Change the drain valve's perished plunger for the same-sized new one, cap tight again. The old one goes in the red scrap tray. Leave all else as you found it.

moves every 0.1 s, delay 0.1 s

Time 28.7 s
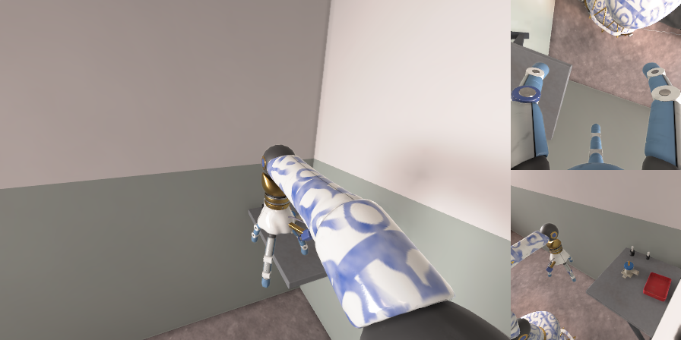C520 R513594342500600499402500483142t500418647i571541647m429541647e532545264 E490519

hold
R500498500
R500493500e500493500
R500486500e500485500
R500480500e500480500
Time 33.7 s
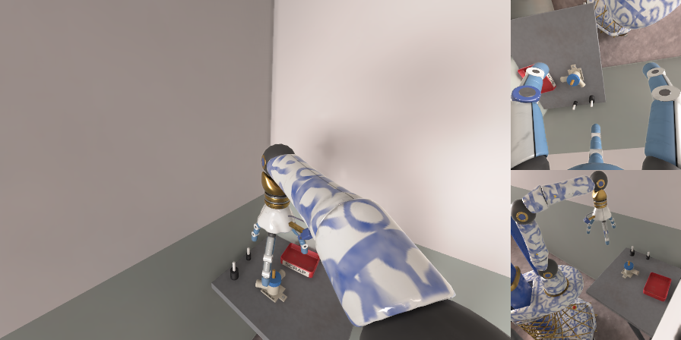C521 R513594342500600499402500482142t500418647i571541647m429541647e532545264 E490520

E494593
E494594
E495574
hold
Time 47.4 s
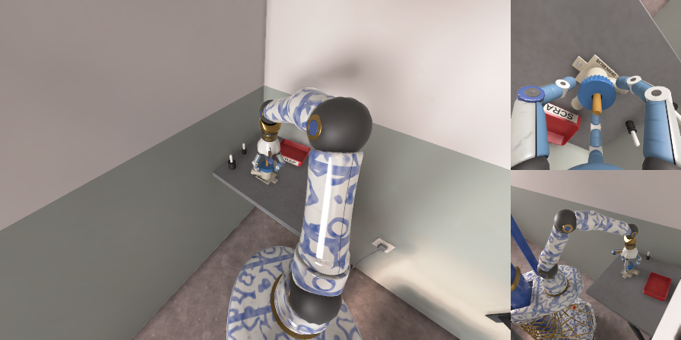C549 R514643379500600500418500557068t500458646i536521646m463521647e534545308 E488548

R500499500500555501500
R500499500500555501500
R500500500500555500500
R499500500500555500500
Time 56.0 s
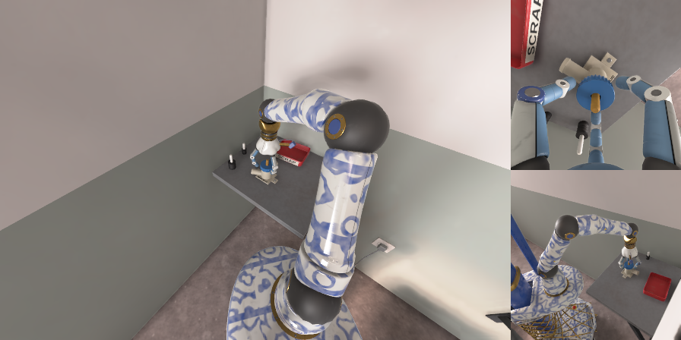C549 R513642379500600500434500425067t500458647i536521647m464521646e542547310 E488548

R500499500501554501500
R500499500501554501500
R500500500500555500500
R501500500500555500500
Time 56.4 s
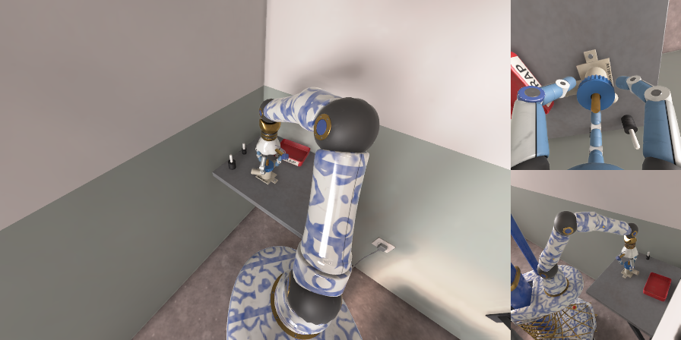C549 R513642379499600500400499498067t500458647i536521647m464521646e537545309 E488548

R501500500500555500500
R500499500500554500500
R500500500500554500500
R500500500500555501500
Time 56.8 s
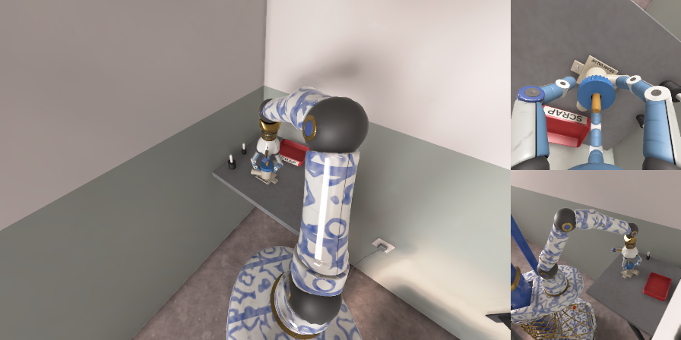C549 R513642379500600500431500573067t500458647i536521647m464521646e532545308 E488548

R500500500501555501500
R500500500501554500500
R500499500500554500500e494500499
R500499500500555500500
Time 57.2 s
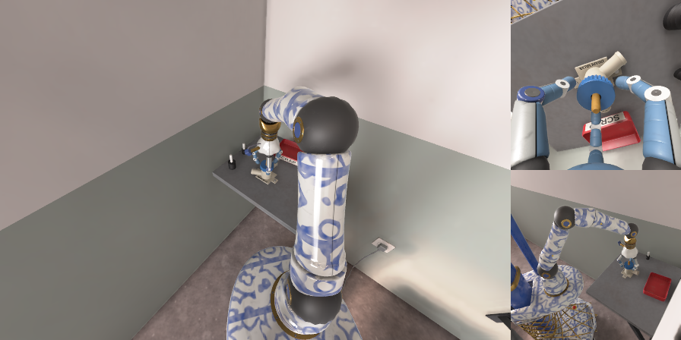C549 R513642379500600500508500600067t500458647i536521647m464521646e528544307 E488548

R500500500500556500500
R500500499500555500500
R500500500501554501500
R500500500501555500500
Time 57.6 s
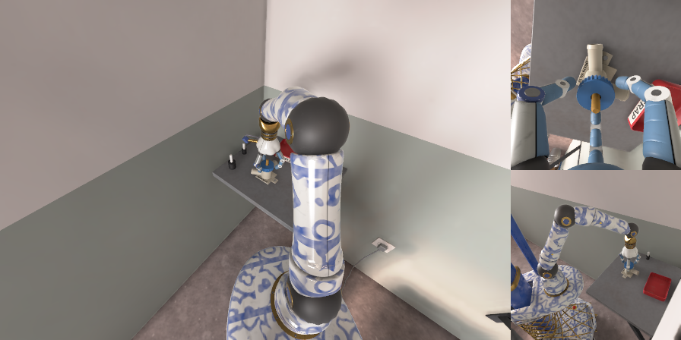C549 R513642379500600499579500562067t500458647i536521647m464521646e525544307 E488548

R500500500500555500500
R500500500500555500500
R501499500500554500500
R500499500500555500500
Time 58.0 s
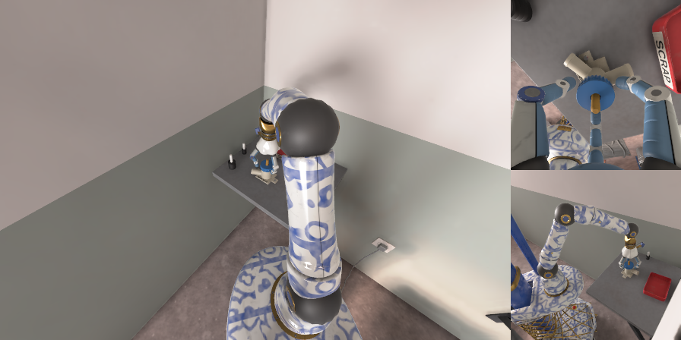C549 R513642379500600500599500483067t500458647i536521647m464521646e521544306 E488548

R500500500500556500500
R500500500501554500500
R500500499501546500500
R500500499500537500500
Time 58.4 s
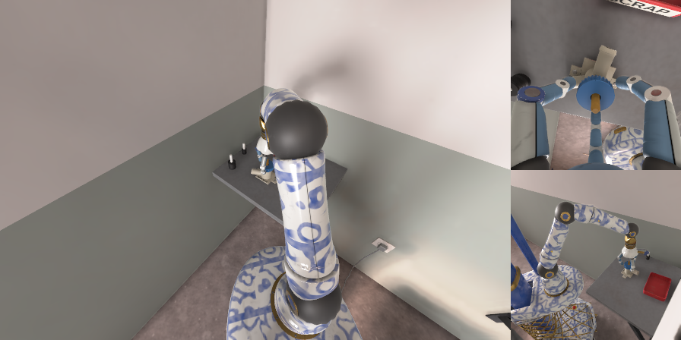C549 R513642380500600500554500416067t500458647i536521647m464521646e516545305 E488548

R500500500500527500500
R500500501500518500500
R500500500500510500500
hold
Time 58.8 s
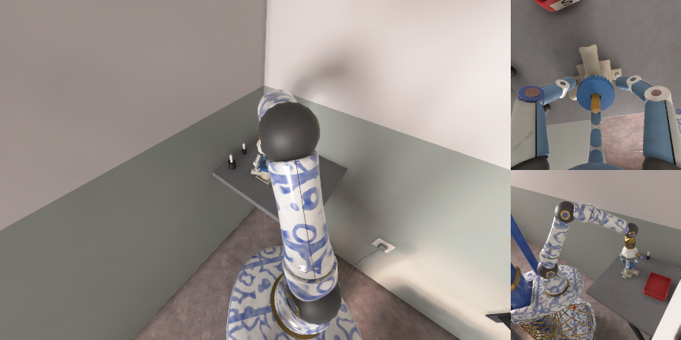C549 R513642379500600500513500401067t500458647i536521647m464521646e514545305 E488548

hold
hold
R500499500500499500500t500505500i496498500m504498500
hold
R500500500500499500500t500505500i496498500m504498500
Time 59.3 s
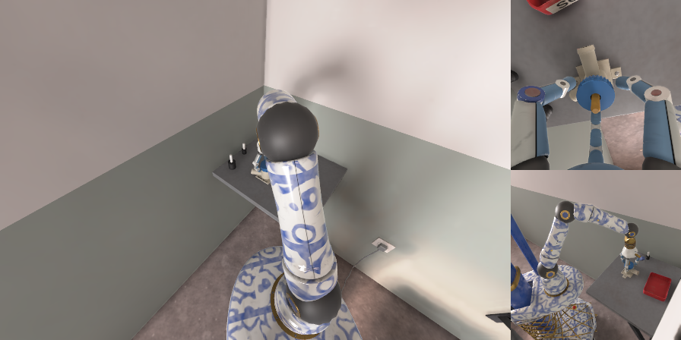C549 R514642379500600500511500401066t500459647i536520647m465520646e514545305 E488548

Rt500505500i496498500m504498500
R500500500500499500500t500505500i496498500m504498500
Rt500499500i496498500m499500500
R500500500500498500500t500504499i495497499m505497499
